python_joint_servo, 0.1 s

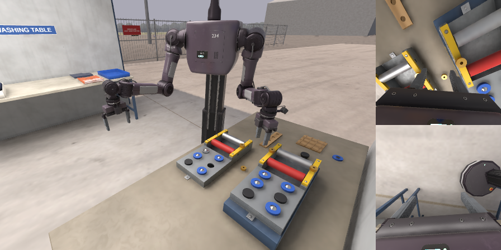R joints 14 8 17 91 13 -107 81, 490 -393 166, 0 0 -100, -93 38 0, 110. L joints -16 -3 20 122 11 -106 92, 334 344 152, 0 -1 -100, 85 53 0, 55. Torso joints 915. Base. Camera 1125 278 619, -81 -33 -48, -37 93 0
right.servo_j([0.239, 0.140, 0.294, 1.590, 0.225, -1.865, 1.422])
right.gripper.move(0.110)
left.servo_j([-0.278, -0.057, 0.353, 2.127, 0.186, -1.851, 1.598])
left.gripper.move(0.055)
torso.move(0.915)
base.move(0.000, 0.000, 0.000)

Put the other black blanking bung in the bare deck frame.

right.servo_j([0.238, 0.140, 0.294, 1.589, 0.225, -1.864, 1.423])
left.servo_j([-0.247, -0.085, 0.548, 2.100, 0.230, -1.844, 1.602])
